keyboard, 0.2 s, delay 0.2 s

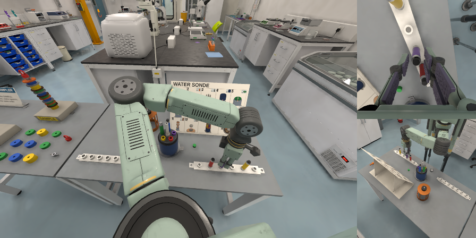R 204 500 242, 0 100 0, -41 0 -91, 30. Base. Camera 581, 0 71 71, 100 0 0

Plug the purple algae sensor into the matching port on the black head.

> x30
